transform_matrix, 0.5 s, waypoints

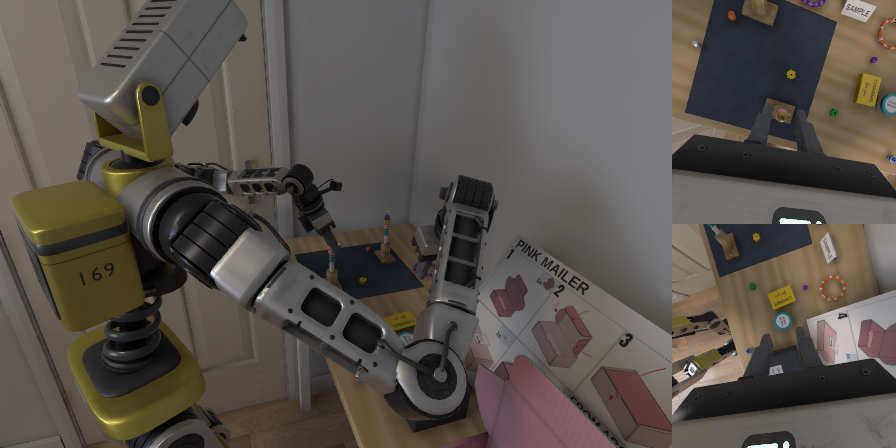R 444 -296 224, 22 36 -91, 86 -52 0, 34. L 490 38 135, 39 -16 -91, -38 -93 1, 31. Base. Camera -157 -646 648, 63 65 -44, 72 -69 0
right matrix: 0.467 0.856 0.221 0.444 0.777 -0.517 0.359 -0.296 0.422 0.004 -0.907 0.224; gripper: 0.034
left matrix: 0.842 -0.376 0.388 0.490 -0.339 -0.927 -0.162 0.038 0.420 0.005 -0.907 0.135; gripper: 0.031
base: 0.000 0.000 0.000

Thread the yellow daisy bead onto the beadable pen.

right matrix: 0.461 0.859 0.221 0.464 0.777 -0.512 0.366 -0.260 0.428 0.003 -0.904 0.204; gripper: 0.038
left matrix: 0.840 -0.376 0.391 0.458 -0.343 -0.927 -0.155 0.048 0.420 -0.004 -0.907 0.155
base: -0.001 0.000 0.000
